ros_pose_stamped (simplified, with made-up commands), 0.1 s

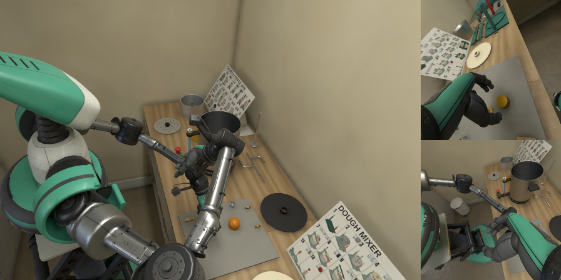R 307 -171 412, -68 17 -71, 58 72 -38, 29, tips 15 25 124, 24 69 125, 6 69 125, -10 40 66, -21 39 60. L 411 -192 84, 0 1 -100, -12 99 1, 59, tips 15 -10 124, 24 -84 126, 6 -84 125, -9 -40 65, -21 -39 59. Base. Camera 34 -704 1034, 45 63 -64, 84 -54 6
right_pose: {position: {x: 0.3072, y: -0.1710, z: 0.4116}, orientation: {x: -0.368, y: -0.848, z: 0.061, w: 0.376}}
right_gripper: {position: 0.0293}
right_thumb: {thumb_x: 0.0145, thumb_y: 0.0248, thumb_z: 0.1245}
right_index: {index_x: 0.0237, index_y: 0.0687, index_z: 0.1254}
right_middle: {middle_x: 0.0058, middle_y: 0.0694, middle_z: 0.1251}
right_ring: {ring_x: -0.0096, ring_y: 0.0400, ring_z: 0.0658}
right_little: {little_x: -0.0214, little_y: 0.0388, little_z: 0.0597}
left_pose: {position: {x: 0.4113, y: -0.1922, z: 0.0837}, orientation: {x: 0.059, y: -0.998, z: -0.006, w: 0.002}}
left_gripper: {position: 0.0589}
left_thumb: {thumb_x: 0.0149, thumb_y: -0.0100, thumb_z: 0.1242}
left_index: {index_x: 0.0237, index_y: -0.0837, index_z: 0.1255}
left_middle: {middle_x: 0.0059, middle_y: -0.0842, middle_z: 0.1254}
left_ring: {ring_x: -0.0095, ring_y: -0.0398, ring_z: 0.0654}
left_little: {little_x: -0.0210, little_y: -0.0391, little_z: 0.0592}
base: {forward: 0.0000, left: 0.0000, turn_left: 0.000}

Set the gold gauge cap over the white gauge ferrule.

right_pose: {position: {x: 0.3073, y: -0.1704, z: 0.4117}, orientation: {x: -0.368, y: -0.848, z: 0.061, w: 0.376}}
right_gripper: {position: 0.0296}
right_thumb: {thumb_x: 0.0147, thumb_y: 0.0242, thumb_z: 0.1245}
right_index: {index_x: 0.0237, index_y: 0.0685, index_z: 0.1254}
right_middle: {middle_x: 0.0058, middle_y: 0.0695, middle_z: 0.1251}
right_ring: {ring_x: -0.0096, ring_y: 0.0399, ring_z: 0.0657}
left_pose: {position: {x: 0.4109, y: -0.1954, z: 0.0583}, orientation: {x: 0.054, y: -0.999, z: -0.005, w: -0.002}}
left_gripper: {position: 0.0591}
left_thumb: {thumb_x: 0.0149, thumb_y: -0.0098, thumb_z: 0.1241}
left_index: {index_x: 0.0236, index_y: -0.0833, index_z: 0.1255}
left_middle: {middle_x: 0.0058, middle_y: -0.0843, middle_z: 0.1254}
left_ring: {ring_x: -0.0095, ring_y: -0.0399, ring_z: 0.0656}
left_little: {little_x: -0.0207, little_y: -0.0391, little_z: 0.0592}
